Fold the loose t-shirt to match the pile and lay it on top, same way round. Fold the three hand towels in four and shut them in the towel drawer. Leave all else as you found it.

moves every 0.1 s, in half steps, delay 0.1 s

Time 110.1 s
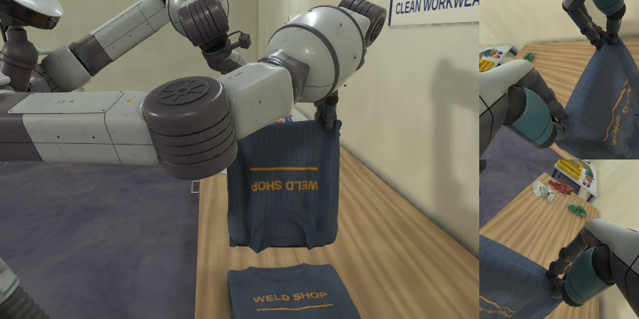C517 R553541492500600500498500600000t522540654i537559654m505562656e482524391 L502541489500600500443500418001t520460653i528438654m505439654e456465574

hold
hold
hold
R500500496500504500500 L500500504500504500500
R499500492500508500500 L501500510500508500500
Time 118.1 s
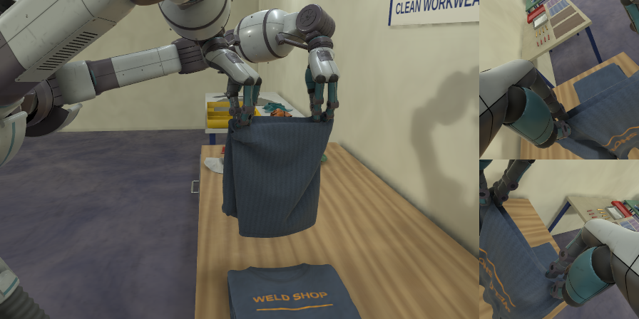C517 R502541497500600500563500422000t519541653i537559654m505563656e467464408 L550541508500600500485500599000t523460653i529439654m505440654e461508600

R494498521500516500500e495484537 L503498484500518498500
R495498516500512502500 L503500486500514500500
R497498512500510500500 L503498490500510500500
R499500506500506500500 L503500494
hold
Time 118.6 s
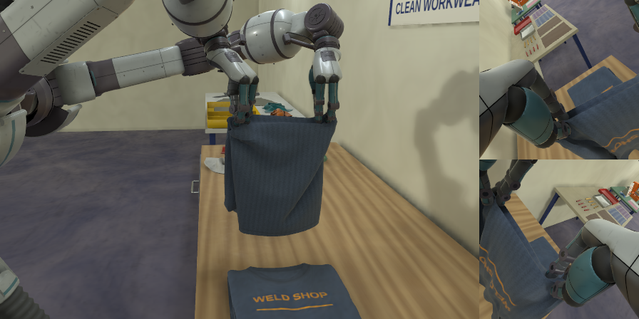C517 R501541502500600500552500415000t519541653i537559654m505563656e466460417 L551541505500600500497500600000t523460653i529439654m505440654e465509594

R498500500 L500500498500502500500
hold
hold
hold
hold
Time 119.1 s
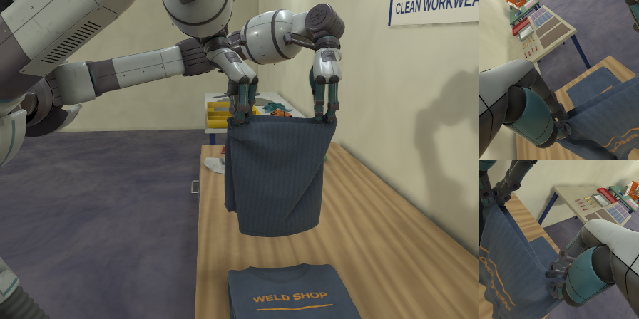C517 R501541502500600500552499414000t519541653i537559654m505563656e466460418 L551541505500600500498500600000t523460653i529439654m505440654e466510594

hold
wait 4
R498508502 L502506500
R498516504 L502514502
R498524504 L500524504
R501528506 L501528506
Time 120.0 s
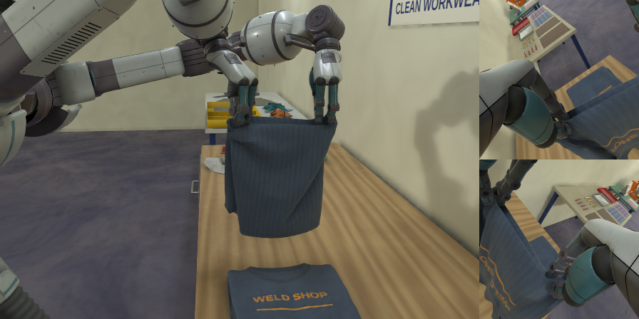C517 R501543502500600500552500414000t519541653i537559654m505563656e467461418 L551542505500600500498500600000t523460653i529439654m505440654e466510594

R499534506 L501534506
R498540504 L501540506e499514508
R498544498 L502544500e499514506
R499546492 L501544492
R499542484e509514489 L502542482
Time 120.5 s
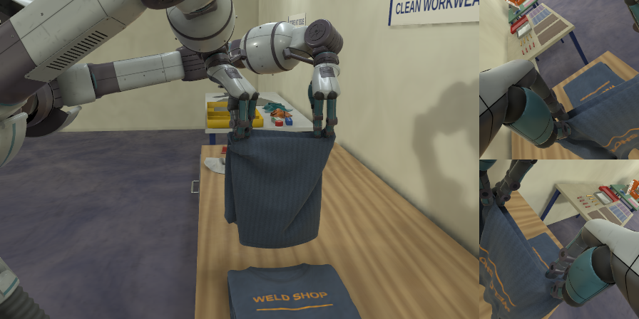C517 R501552503500600499552499414000t519541653i537559654m505563656e470466420 L551552506500600500498500600000t523460653i529439654m505440654e465514596

R500540476e506512481 L502538474
R499536468 L503534468
R499536464 L501536466
R501532464 L503532464
R501532464 L503532464
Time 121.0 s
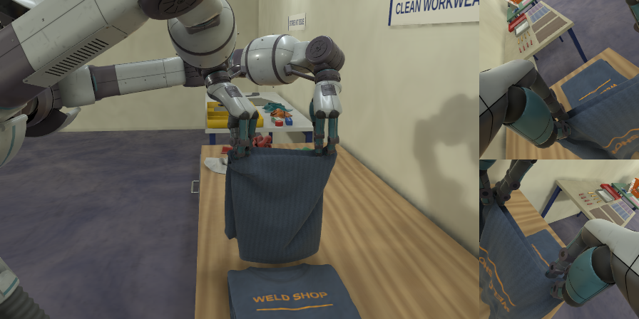C517 R501562497500600500552499414000t519541653i537559654m505563656e472469416 L551562500499600500498500600000t523460653i529439654m505440654e467519593

R501530464 L503532464
R501530464 L503530462e514506477
R501530462 L505528461
R501530462e499510468 L505528461
R501528462e499510466 L503528462
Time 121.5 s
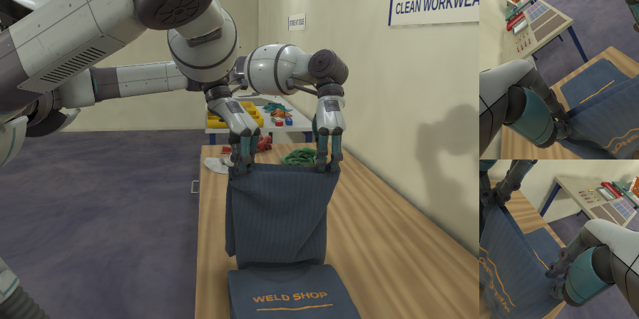C517 R502570488500600499552499414000t519541653i537559654m505563656e473473408 L552570491499600500498500600000t523460653i529439654m505440654e470522588

R501528462e499512468 L503528462
R499530462e499514466 L503530464
R499530462e499516468 L503530462
R501530464e499514468 L503528464
R501526466e497510468 L503524466
